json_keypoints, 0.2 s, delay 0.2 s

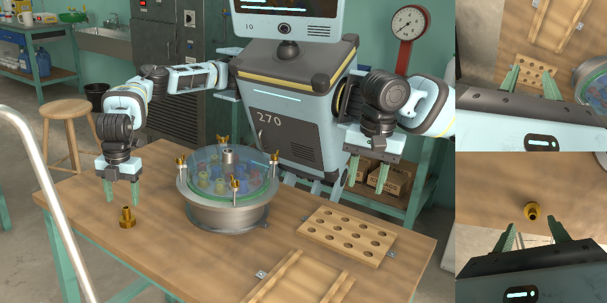R 658 -164 935, 0 1 -100, -41 91 1, 66. L 440 400 1093, 0 -1 -100, 14 -99 1, 46. Base. Camera 1208 618 1522, -71 -55 -43, -62 79 1
{"right": {"points": [657.7, -164.4, 1055.2, 675.3, -202.6, 935.0, 640.5, -124.5, 935.5]}, "left": {"points": [440.4, 401.0, 1212.6, 444.8, 366.8, 1092.9, 435.5, 432.6, 1092.2]}, "base": [0.0, 0.0, 0.000]}

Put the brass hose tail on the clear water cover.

{"right": {"points": [651.4, -162.1, 1010.2, 673.4, -198.0, 890.0, 629.9, -124.4, 890.4]}, "left": {"points": [440.5, 400.7, 1212.5, 444.9, 366.6, 1092.9, 435.6, 432.3, 1092.2]}}
